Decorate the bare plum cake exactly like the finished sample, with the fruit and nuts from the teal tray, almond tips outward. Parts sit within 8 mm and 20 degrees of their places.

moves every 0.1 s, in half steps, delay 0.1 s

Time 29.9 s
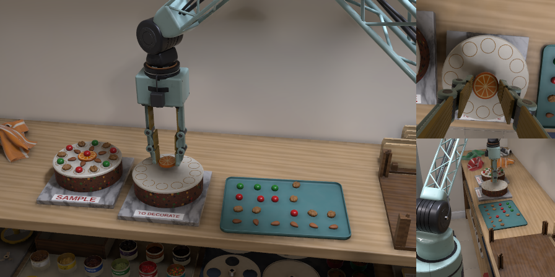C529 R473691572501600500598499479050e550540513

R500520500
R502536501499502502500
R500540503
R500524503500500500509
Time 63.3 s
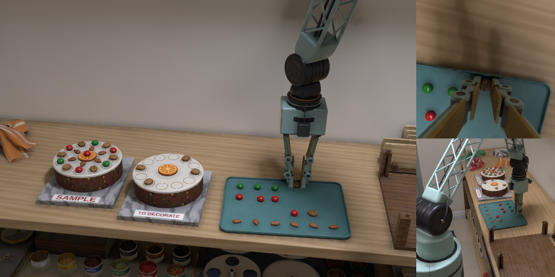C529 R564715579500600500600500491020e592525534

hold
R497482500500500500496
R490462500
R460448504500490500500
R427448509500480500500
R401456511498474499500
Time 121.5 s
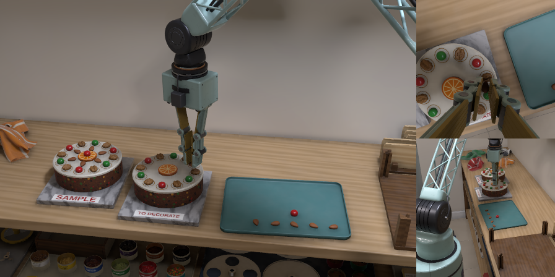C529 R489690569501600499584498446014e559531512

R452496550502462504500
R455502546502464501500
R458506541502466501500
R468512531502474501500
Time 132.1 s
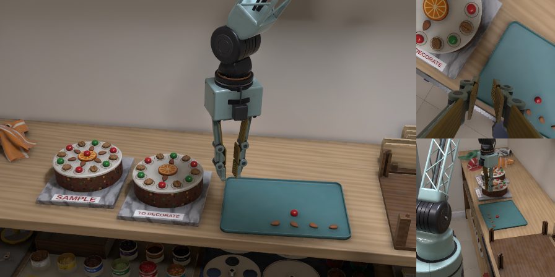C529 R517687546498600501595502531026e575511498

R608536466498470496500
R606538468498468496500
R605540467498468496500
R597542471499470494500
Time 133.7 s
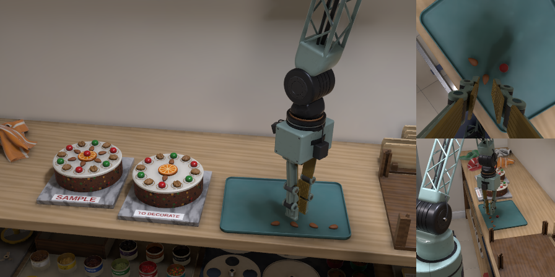C529 R557707533500600500574500567026e584510506

R500536500
R500526500
R500518500
R500508500
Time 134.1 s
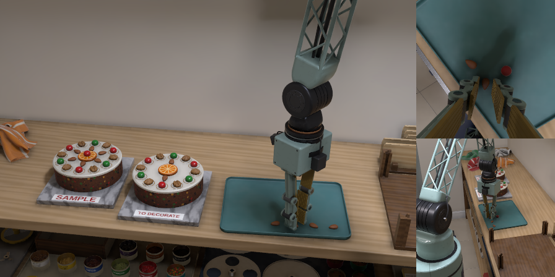C529 R557714534500600500575500566026e579516511

hold
R500500500
R500500500500500500486
hold
hold
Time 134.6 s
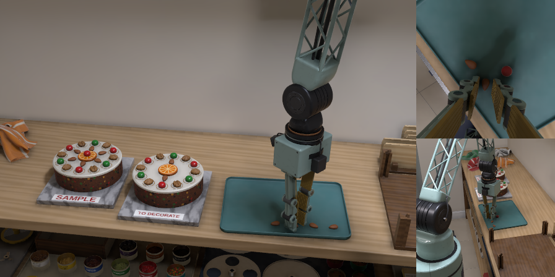C529 R557715534500600500575500566026e578516511

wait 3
R500500500500500500497
hold
hold
R498482499
R493464503
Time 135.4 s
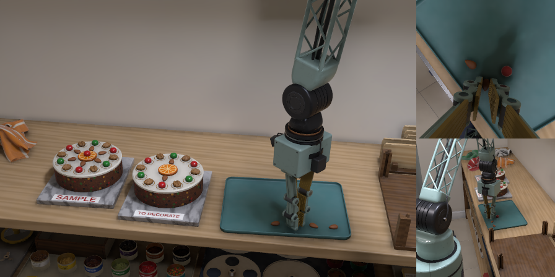C529 R557715534500600500575500566014e578517512

R469448512500498500500
R440446526498496499500
R417448534498494499500
R405454540500494500500
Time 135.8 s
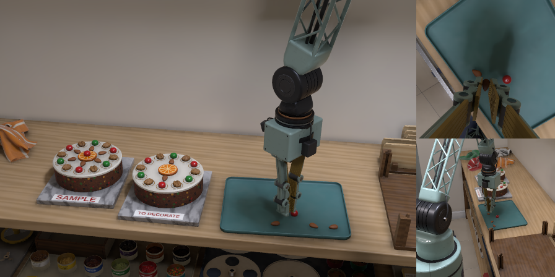C529 R548705537500600500574500568014e581511506

R398462543500494500500
R397468542500492500500
R395472543500492503500
R395474543500492503500
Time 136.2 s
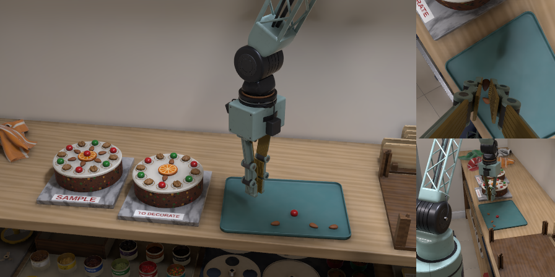C529 R528696545501600500570499571014e576513503

R396476546500492503500
R394478545500492503500
R394482545502494504500
R394484545502494504500
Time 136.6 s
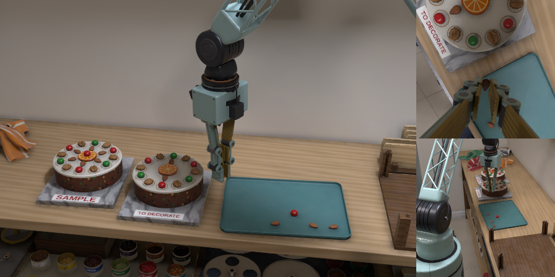C529 R507691555502600499566500575014e568519505

R398490543502494504500
R406498539502494504500
R428508529502494504500
R452514520
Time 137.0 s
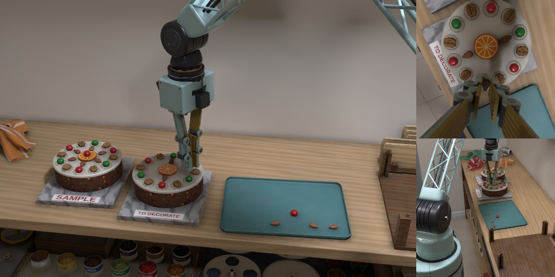C529 R487689563502600499563500578014e559528508

R479512509
R492504504
hold
hold
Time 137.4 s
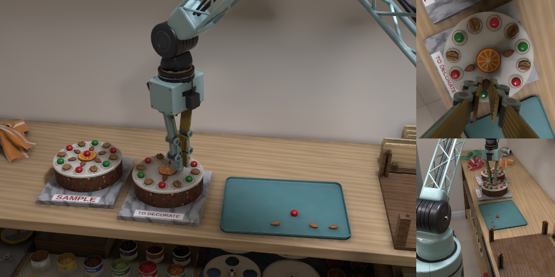C529 R482691565501600499562500578014e555533509

R500520500
R499536502502500501500
R499540502
R500524500500500500505
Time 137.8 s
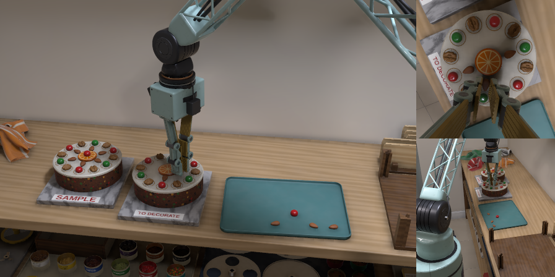C529 R482696565500600500562500578014e554534510

R500508500
hold
R500500500
hold
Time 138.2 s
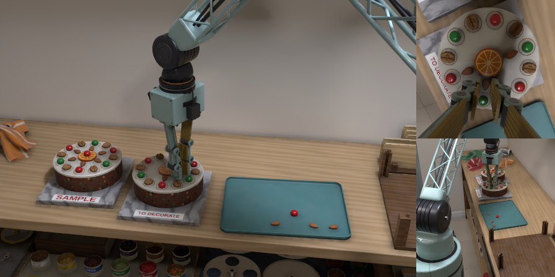C529 R482698565500600500562500578019e553536511

hold
R500480500
R504460498502500501507
R530444489
R558444477500500500500
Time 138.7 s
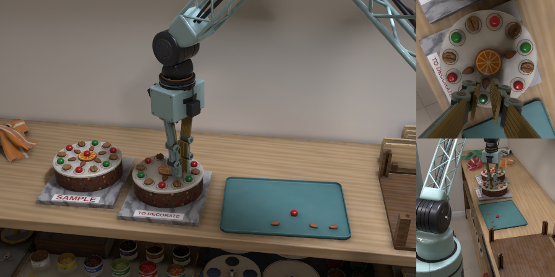C529 R482694565500600500562500578019e555533510

R586458468
R603476463
R611494458
R612502457
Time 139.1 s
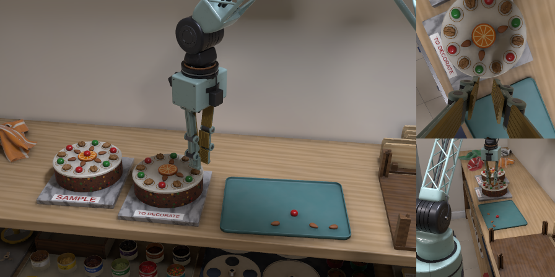C529 R498685559499600501562500578026e566520504

R613508458
R612514460
R611516458496502495500
R611520458
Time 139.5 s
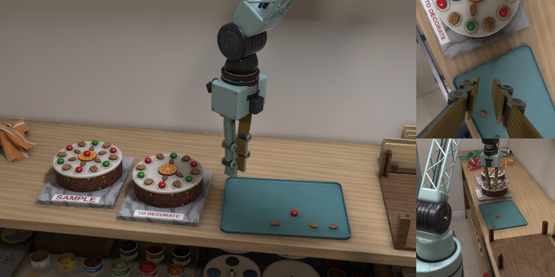C529 R521687550498600502562500578026e578510500

R611524458
R608528459
R608532459
R605536462
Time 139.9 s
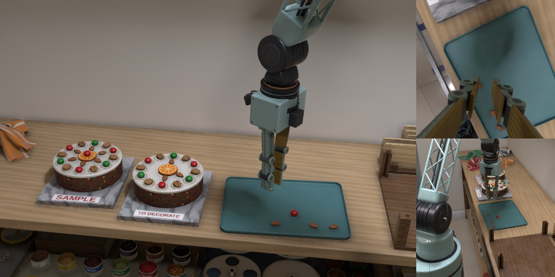C529 R544691542498600501563500578026e587505499

R600542463498502496500
R588548467
R562548475
R535540486
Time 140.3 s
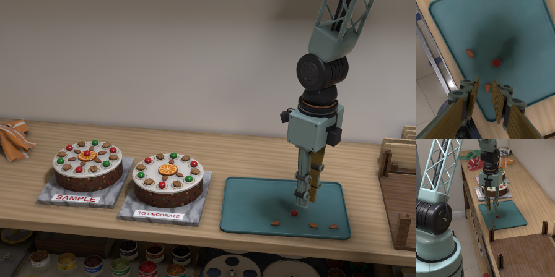C529 R564700534498600501564501577026e592504503

R513524495
hold
hold
hold
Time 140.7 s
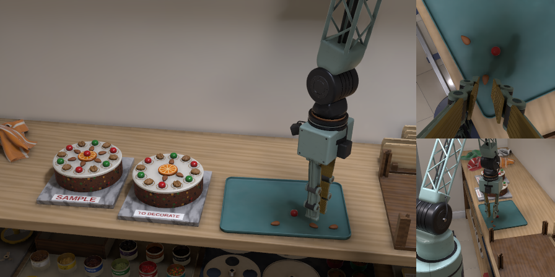C529 R569706532499600500564500577026e591507508

R500518500500498500500
R501534498500496500500
R500544500
R500538500
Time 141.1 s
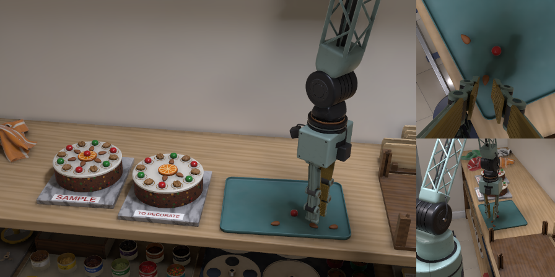C529 R569709532500600500563500578026e588510510

R500526500
R500518500
hold
R500504500
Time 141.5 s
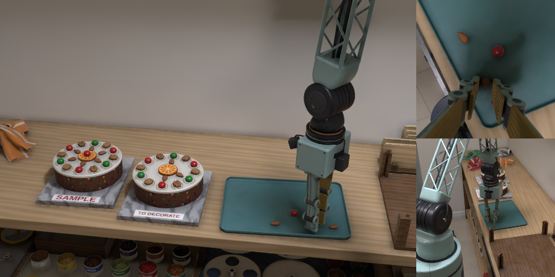C529 R569715532500600500562500578026e584515514

hold
R500500500500500500486
hold
hold
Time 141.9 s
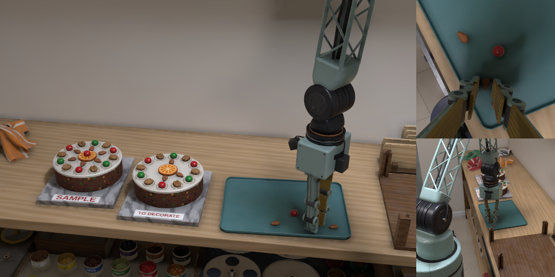C529 R569715532500600500562500578025e584515515

hold
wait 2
R499482502500500500497
R492464504500498500500
R467448516500488500500
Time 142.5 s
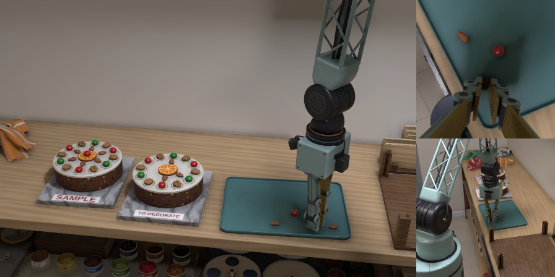C529 R569714533500600500562500578014e585514514

R438448532500476500500
R414454545500468500500
R405460550500466500500
R399466553500464500500
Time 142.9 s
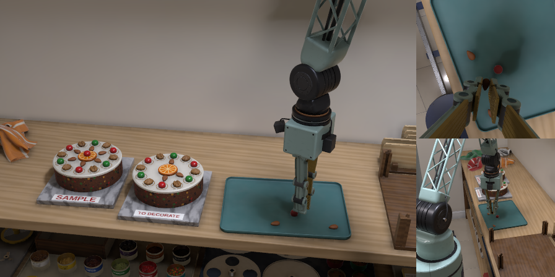C529 R558704538500600500550500586014e587509507

R397470552500464500500
R397472552500464503500
R396474553500464503500
R397476555500464503500
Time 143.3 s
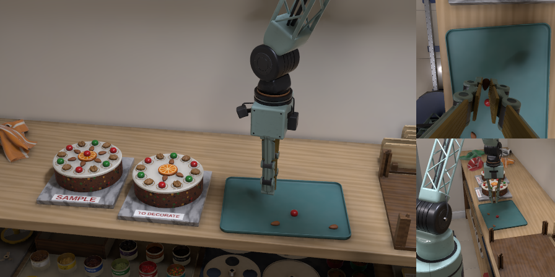C529 R537697549501600499527500596014e581512506

R395480555502464504500
R395482555502464504500
R397484555502464504500
R395486555502464504500
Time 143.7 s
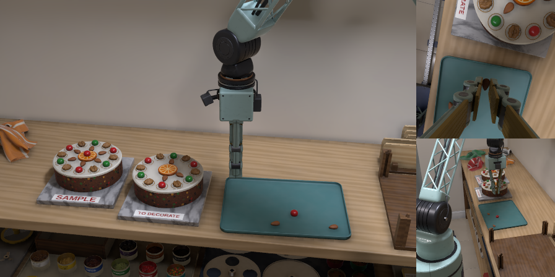C529 R516692560502600499501501600014e572518508

R396488553502464504500
R399492553502466504500
R406500549502468504500
R427508537504474505500
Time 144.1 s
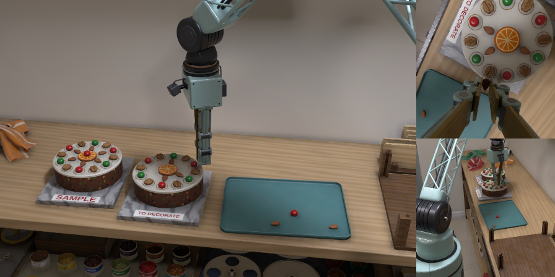C529 R495689571502600499476502597014e562529513

R451514524504482505500
R477512511
hold
hold
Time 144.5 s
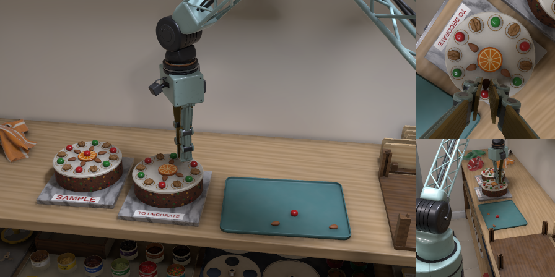C529 R484691576501600499463501593014e556536516

hold
R499520502
R499534502
R499538502
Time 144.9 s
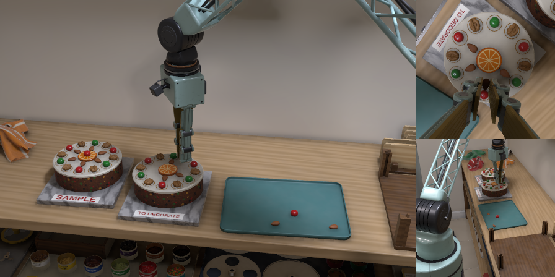C529 R484692576500600500463500593014e556536516

R500524500500500500505
R500510500
hold
hold
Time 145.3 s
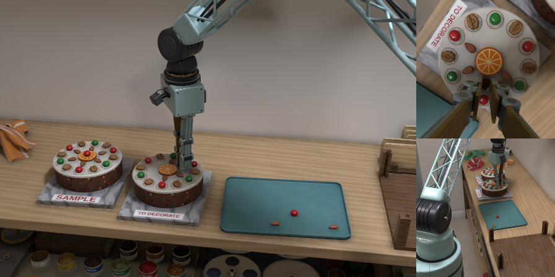C529 R484698576500600500463500593016e555539517

hold
hold
R500484500
R501464498500500500507
R511442491
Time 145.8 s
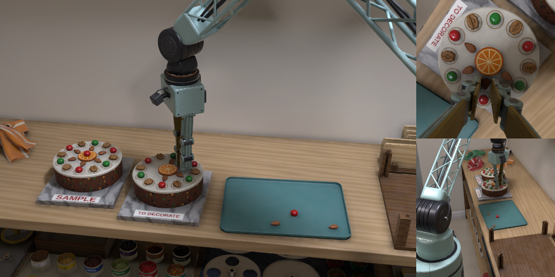C529 R484697576500600500463500593019e555539517

R529438479500502500500
R557458462500504500500
R578486445498504499500
R588510438498504499500
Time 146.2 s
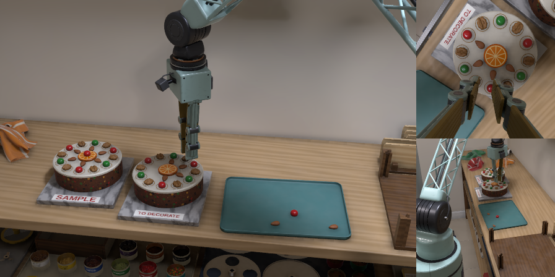C529 R490686572499600501465499594026e562528512

R592516436498506499500
R592520436
R588524438498506496500
R588528438
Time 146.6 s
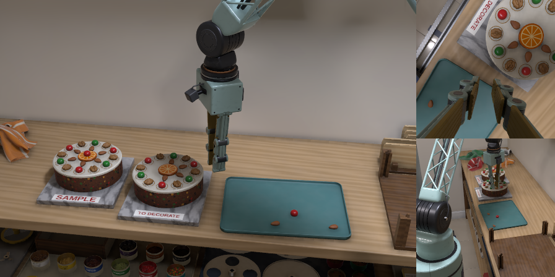C529 R509689559498600502468498595026e571517505

R588530438496506495500
R589534441
R586536441497506498500
R581540445
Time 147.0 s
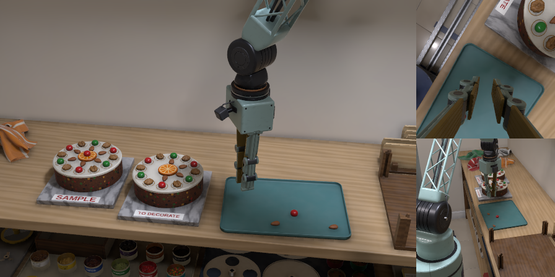C529 R527695546499600501471498596026e577512502

R572540451498504496500
R550538464498504496500
R532532476
R514518490
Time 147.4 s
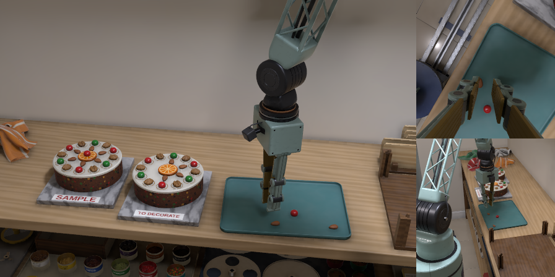C529 R541703536499600501474498597026e579511502

R504506498
hold
hold
R500518500498502499500
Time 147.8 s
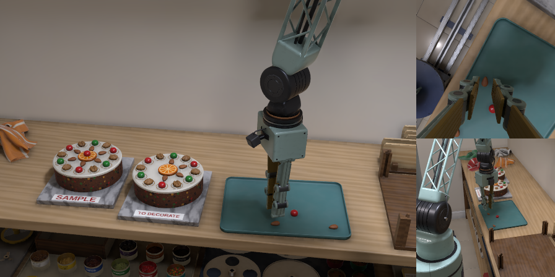C529 R543705535500600501475499597026e578512503

R500534500500504500500
R499544502
R498538499
R500528500500500500500
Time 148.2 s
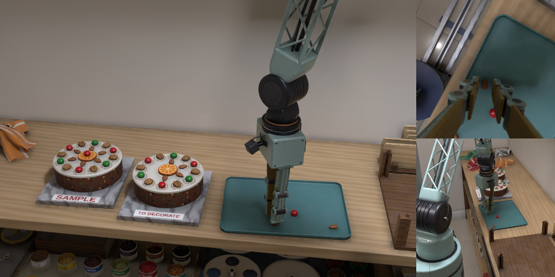C529 R543711535500600500477500597026e574516507

R500518500
R501506498
R500504500
hold
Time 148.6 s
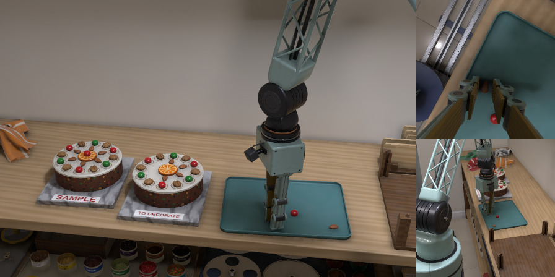C529 R543715535500600500477500597026e572519509

R500500500500500500486
hold
hold
hold
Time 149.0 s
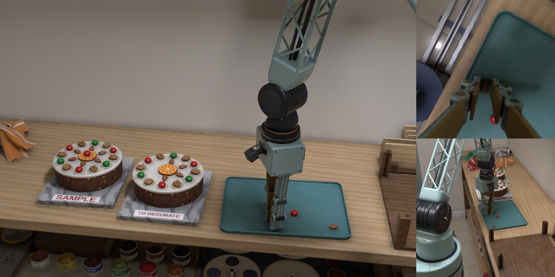C529 R543715535500600500477500597015e572519509

hold
R500500500500500500497
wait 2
R500484500
R496464502
R477446508500498500500
R452440520
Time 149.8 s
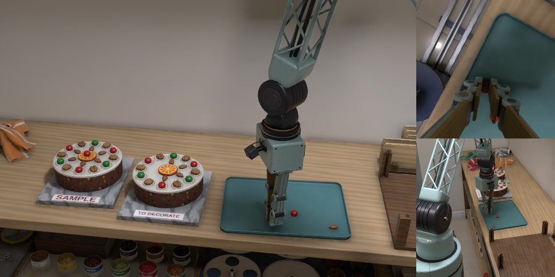C529 R543712535500600500477500597014e574517507

R428446529498496499500
R413456536500494500500
R402466541500494500500
R399470539
